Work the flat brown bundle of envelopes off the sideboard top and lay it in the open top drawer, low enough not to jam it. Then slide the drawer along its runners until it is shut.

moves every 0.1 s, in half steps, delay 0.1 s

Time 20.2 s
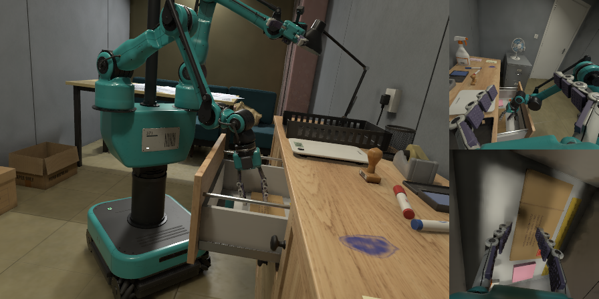C516 R534603474529596497595471488054e457473512 L547471527461515409415457529116e473428606

R484380499498500496474
R477368498497500492500
R472364495498500490476
R470364494498500487500
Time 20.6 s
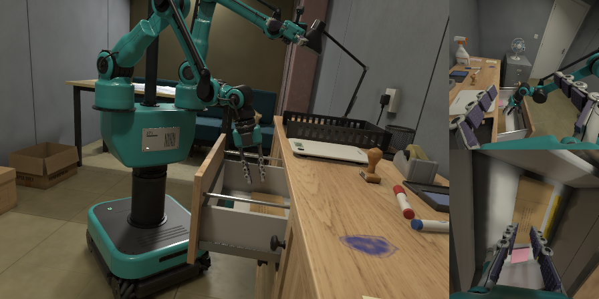C516 R531580473532595496594468489017e446456518 L546471527461515409415457529116e473428606

R466366493498502487483
R450376492498500487500
R428392489498500487500
R399424485500500489500
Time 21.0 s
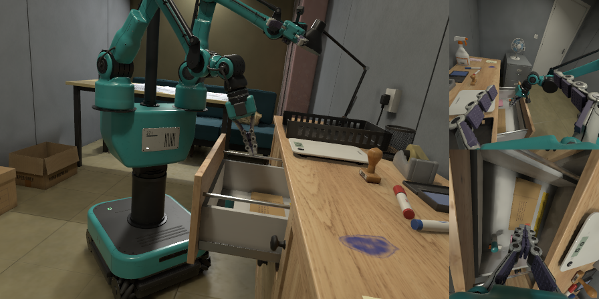C516 R523559472538592495591461489000e431442525 L546471527461515409415457529116e473428606

R379456482498500490500
R368482480498500490500
R365496480
R366510481498500493500
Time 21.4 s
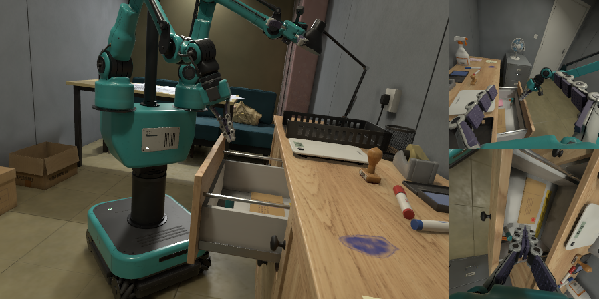C516 R502554469544590494589456489000e417435528 L546471527461515409415457529116e473428606

R378528484500502494500
R413564487
R453596491
R486604495500500500500
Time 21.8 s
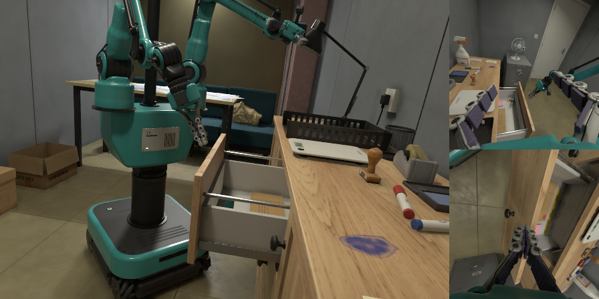C516 R487561467547588494587453489000e413434527 L546471527461515409415457529116e473428606

R499588499
R501552501
hold
R499504501
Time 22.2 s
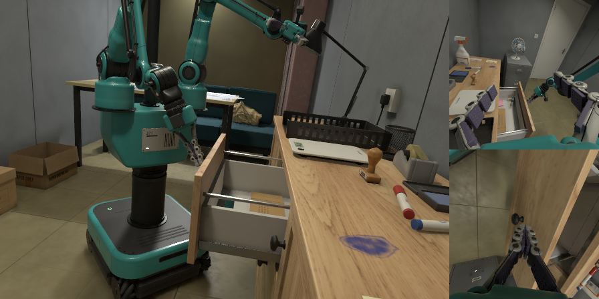C516 R486575466547588493587452489000e421442515 L546471527461515409415457529116e473428606

hold
hold
R511498497
R525498496
R535498495501498501500
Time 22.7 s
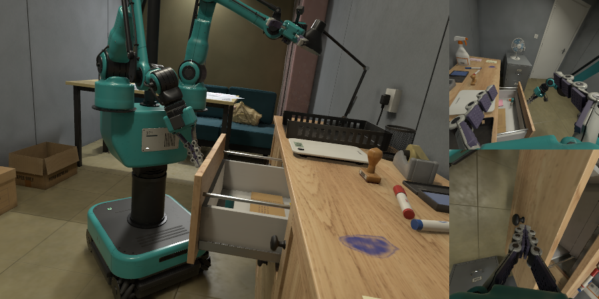C516 R486575466547588494587453489000e422443514 L546471527461515409415457529116e473428606

R538498495500498500500
R545498493500500494500
R556498493498500487500
R579498489498500482500
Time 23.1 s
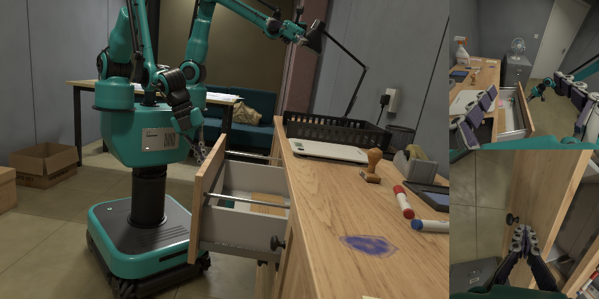C516 R492576465546589494588453489000e425444514 L546471527461515409415457529116e473428606

R593500489496500477500
R603500487496500475500
R607500485498500473500
R607500485498500473500
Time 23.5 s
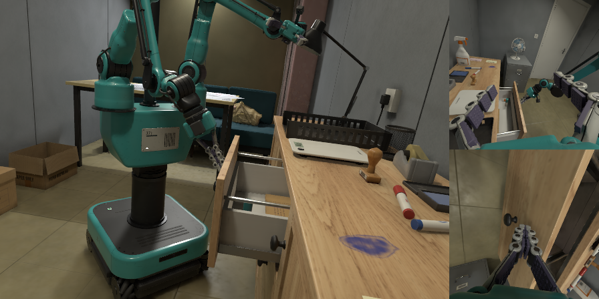C516 R508576463557582493581443490000e432450511 L546471527461515409415457529116e473428606

R609500487498500473500
R609500487495500473500
R606500487495500473500
R599500489496500475500
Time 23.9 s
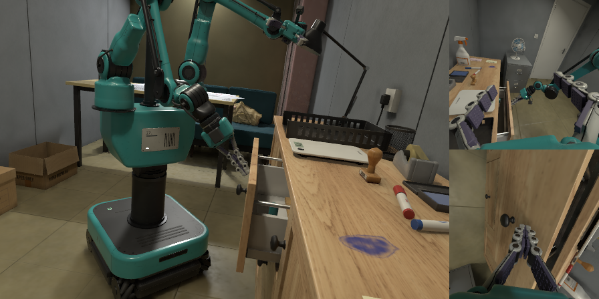C516 R525577461568573492572431491000e439457508 L546471527461515409415457529116e473428606

R587498489496500477500
R571498492498502482500
R554498493498502487500
R531496496500500492500
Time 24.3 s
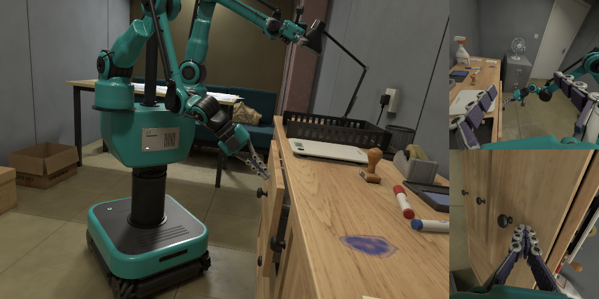C516 R539577459576564491564423492000e445463507 L546471527461515409415457529116e473428606

R518496498
R508496500500500497500
hold
hold
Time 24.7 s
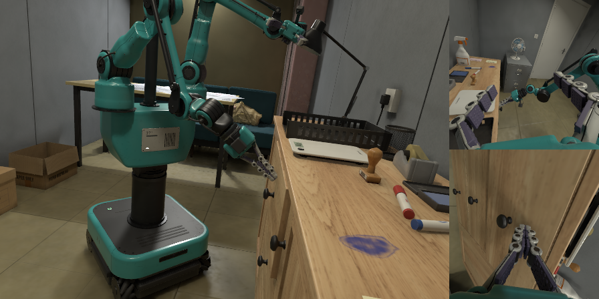C516 R541577459577563491562422492000e445464506 L546471527461515409415457529116e473428606

hold
R510496498
R514496500
R518496498
R520496497
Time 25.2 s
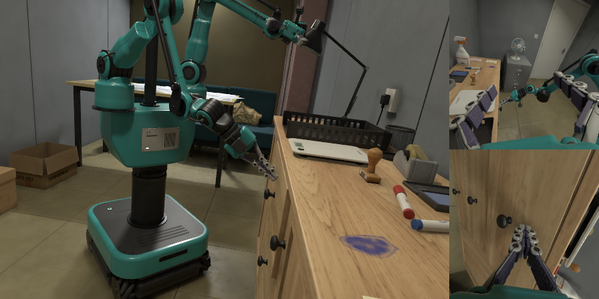C516 R542577459577563491562422492000e446464506 L546471527461515409415457529116e473428606

R520494497
R520494497
R520494497
R518494498
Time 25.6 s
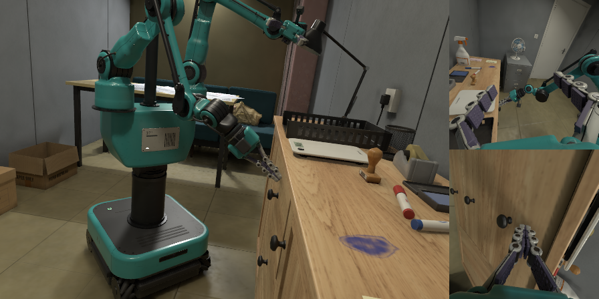C516 R545577459577563491562422492000e447465507 L546471527461515409415457529116e473428606

R518494498
R499496501500500500500
R497496500500500497500
hold
